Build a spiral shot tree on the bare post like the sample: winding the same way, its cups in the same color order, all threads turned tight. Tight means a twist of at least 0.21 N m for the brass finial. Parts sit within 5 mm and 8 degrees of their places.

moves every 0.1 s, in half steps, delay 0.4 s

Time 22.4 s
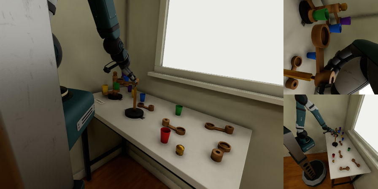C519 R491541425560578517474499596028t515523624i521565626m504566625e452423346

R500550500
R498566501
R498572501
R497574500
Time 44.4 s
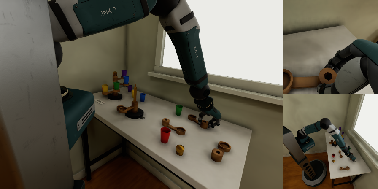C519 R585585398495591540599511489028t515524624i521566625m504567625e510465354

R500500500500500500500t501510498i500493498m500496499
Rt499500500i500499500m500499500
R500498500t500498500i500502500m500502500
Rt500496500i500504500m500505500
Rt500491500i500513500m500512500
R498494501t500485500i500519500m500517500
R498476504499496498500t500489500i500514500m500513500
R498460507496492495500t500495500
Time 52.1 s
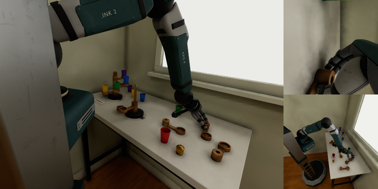C519 R584586397561576478535500594032t515522625i521569626m504569625e508466360

Rt502522495i500488496m500496498
Rt502522495i499487496m501495498
R498496501t502521494i499485495m501493497
R491482502
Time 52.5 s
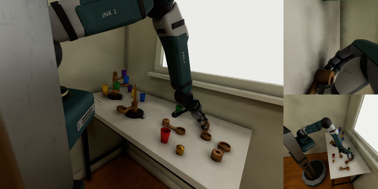C519 R584586397561576478535500594030t515522624i521566626m504567626e508466360

R481464505500498500500
R462450513500494500500m500494498
R442442518498492501500
R428438522498490501500
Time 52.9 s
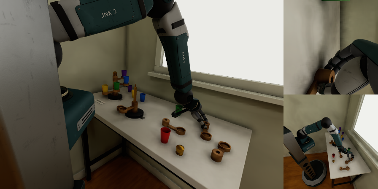C519 R584585397561576478535500594028t515524624i521566625m504567625e508466360

R417436525500488500500
R412436527500486500500
R410438528500486500500
R408440529500484500500
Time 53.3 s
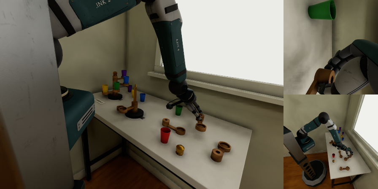C519 R575574400561576480530500595028t515524624i521566625m504566625e501456359

R407442531498484501500
R406444529500484503500
R406444529501482502500
R404444530500480500500
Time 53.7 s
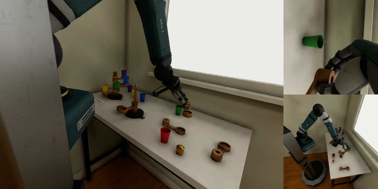C519 R556561406564576487520500598028t515524624i521566625m504566625e488442358

R405444532500480500500
R404446530498480501500
R402448532498478501500
R400456531500476500500
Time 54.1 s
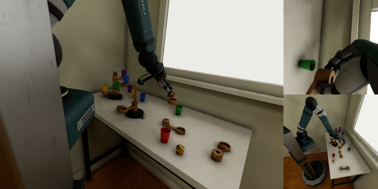C519 R536549411564576495508500600028t515524624i521566625m504566625e473432354

R396468534501476502500
R398488535501476502500
R405508532498476501500
R427520524498482501500
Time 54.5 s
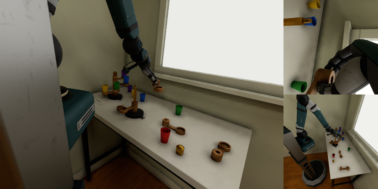C519 R516538417565576505492500600028t515524624i521566625m504566625e459424346

R454524516501488502500
R476516509
hold
hold
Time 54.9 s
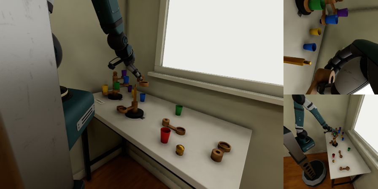C519 R496536423563576516475500597028t515524624i521566625m504566625e451422342

hold
R498514501499498498500
R497526500498496497500
R498532501498496497500
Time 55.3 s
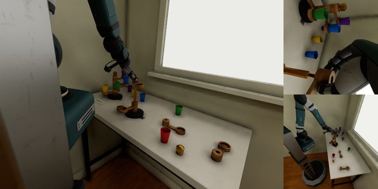C519 R492539425562576518472500596028t515524624i521566625m504566625e451422345

R500530500
R500530500
R500534500
R500552500499498498500
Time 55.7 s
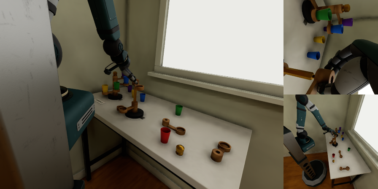C519 R492542425562576518471501596028t515524624i521566625m504566625e452423347

R500568500
R500578500498496497500
R499576498499496496500
R497554500
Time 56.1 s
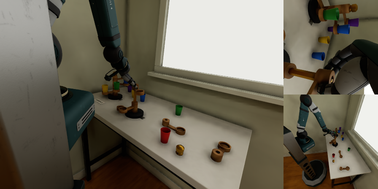C519 R492550425563576519470502595028t515523624i521566625m504566625e455426354

R498528501
Ri500487496
R499502498
hold
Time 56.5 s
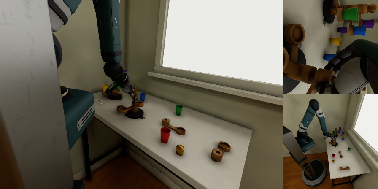C519 R492565425564574519468503595028t515523624i521566625m504566625e462435369

hold
Rt501511498i500493498m500497499
R500500500t501500500i499500500m500499500
R500498500t500498500i500502500m500502500
R500494500t500496500i500504500m500505500
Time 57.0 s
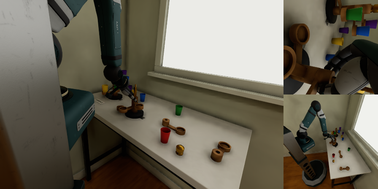C519 R492567425565574520468503595028t515523624i521565625m504566625e463438372

R500476500t500491500i500512500m500513500
R500456500t500484499i500519500m500518500
R499444498t500489500i500515500m500514500
R504442499t500495500i500508500
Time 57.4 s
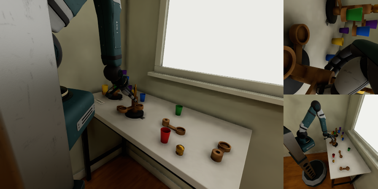C519 R492567425564574519468503595032t515521625i521567625m504567625e463438372

R522450503498506501500
R547460504500512503500
R578476505501518502500
R601490502501522502500
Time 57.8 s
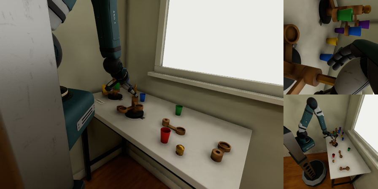C519 R492558425564574520468503595062t515507624i521585625m504584625e460432365

R603508492501524502500
R595518481501522502500
R576528473500518500500
R558536467500516500500
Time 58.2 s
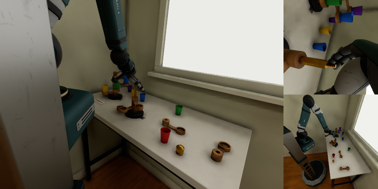C519 R504551426565575513477503597063t515508624i521586626m504585625e459428357

R550550453503516500500
R548562439503520500500
R544572430501520502500
R536572426501518502500
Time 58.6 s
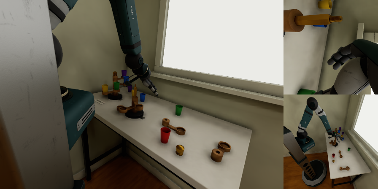C519 R521555422565576504492502600063t515508624i521586626m504585625e468432360

R526560436500516500500
R519546449500512500500
R511526468500508500500
hold
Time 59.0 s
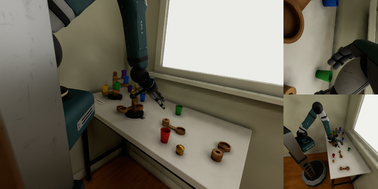C519 R531569409564576496506501600063t515508624i521586626m504585625e479440364

hold
R500500500
R500502500t500506500i500495500m500495500
R501516502
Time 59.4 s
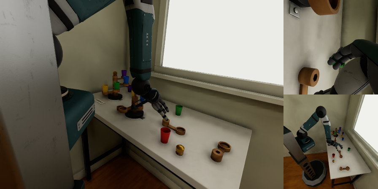C519 R534577400564577491513500599063t515508624i521586626m504585625e488447365

R501530502t500506500m500495500
R500536500t500504500i500495500m500495500
R500534500t500504500i500495500m500495500
R500524500t500504500i500495500m500495500
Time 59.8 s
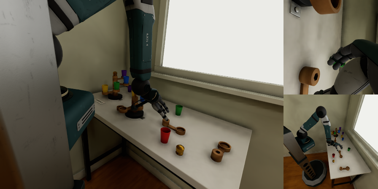C519 R534577400564577491513500599058t515510625i521583626m504583625e488447365

R500516500t500504500i500495500m500495500
Rt500504500i500494500m500495500
R500502500t500504500i500494500m500496500
Rt500504500i500494500m500496500
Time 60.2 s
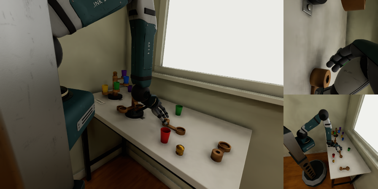C519 R534584400564577491513500599046t515516625i521577626m504577625e492453368

Rt500504500i500494500m500496500
Rt500505500i500494500m500496500
Rt500500499i500499500m500496501
Rm500496500
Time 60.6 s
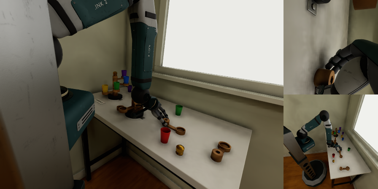C519 R534586400564577491513500599036t515520625i521571626m504571625e493455369

Rm500495500
Rt500502500i500497499m500499499
Rt500510499i500492498m500498499
Rt501518497i500488497m500496498
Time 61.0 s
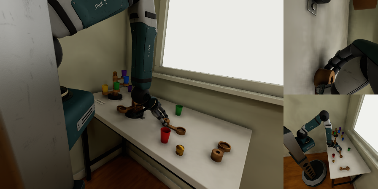C519 R534586400564577491513500599031t515521624i521568626m504567626e493455369

R498496501t501522495i499487496m500494498
R495482504
R489466506500498500500i499486496m500493498
R474450513500494500500t502520495
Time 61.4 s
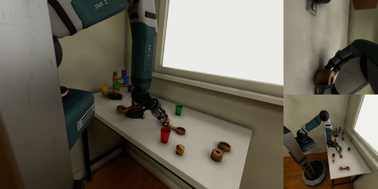C519 R534586400564577491513500599029t515521624i521566625m504565625e493455369

R462438523500490500500
R451426529500486500500
R445422531500484500500
R441420534500484500500
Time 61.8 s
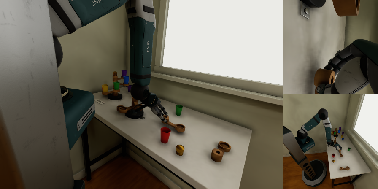C519 R533581401564577492512500599028t515522624i521565625m504565625e491452368

R442422536500484500500
R440422537500482500500
R439422536500482500500
R437422537500482500500
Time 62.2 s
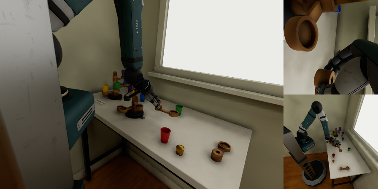C519 R522565407564576499502500600028t515522624i521565625m504565625e478439363

R436426538500482500500
R431440542500480500500
R430458543498480501500
R445486536500484503500
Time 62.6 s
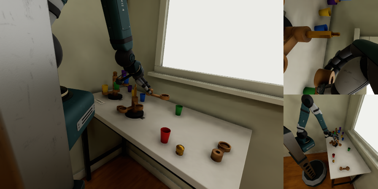C519 R509549415564576507489500599028t515522624i521565625m504565625e462427353

R465508523501490502500
R482512512
hold
hold
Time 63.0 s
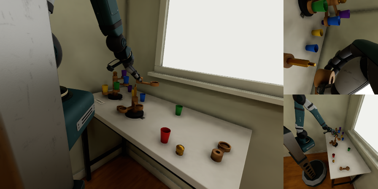C519 R496537423563576516475501597028t515522624i521565625m504565625e451422343

hold
R497506500499494493500
R497510500498488488500
R497516500498492491500
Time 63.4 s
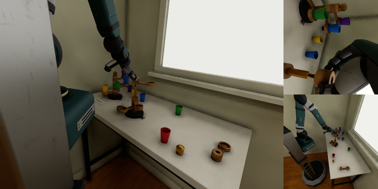C519 R492539425562577518472500596028t515522624i521565625m504565625e451422345

R500522500
R500526500
R500526500
R500530500
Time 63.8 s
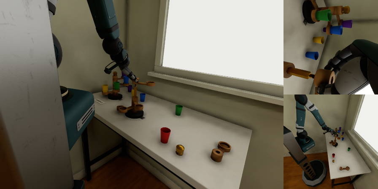C519 R492540425565573520468502595028t515522624i521565625m504565625e451423346

R500532500500498497500
R500538500498496494500
R499542498494492492500
R499544498493490491500
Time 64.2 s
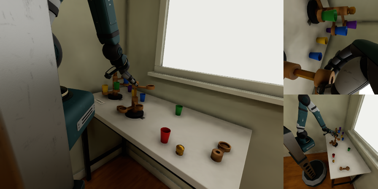C519 R492546425565573521467503594028t515522624i521565625m504565625e454425351

R499544498493490491500
R499536498
R499524498496498498500
hold
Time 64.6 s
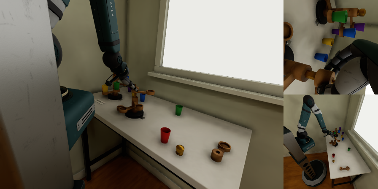C519 R492554425567571522464506593028t514522624i521565625m504564625e457429359

hold
hold
Rt501511498i500494498m500498499
Rt500501500i500499500m500499500
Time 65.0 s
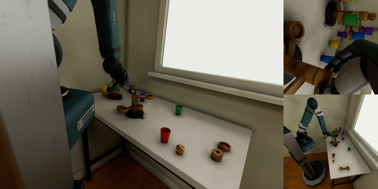C519 R492560425569569522461510591028t515522625i520565625m504564625e460433366

R500500497t500498500i500502500m500502500
R502494499t500496500i500504500m500504500
R504474499t500491500i500512500m500513500
R511456501501504502500t500484499i500521499m500520500
R537452501505514506500t500490500i500516500
R568458502509526511500t500496500i501508500
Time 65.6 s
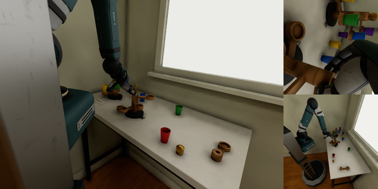C519 R492560425569569522461510591031t515520625i520566626m504564625e460433366

R594466499512536516500t500501500
R605472491514540517500
R608482478515542516500
R608494465515542516500m501500500
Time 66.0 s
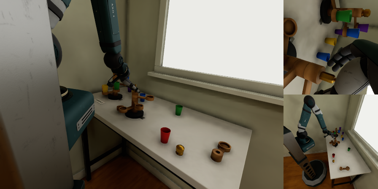C519 R495552425569570520464508593062t515507624i520585625m503583625e458429359

R605508455517542515500
R601516448518542513500
R598520443517540512500
R598522440517540512500
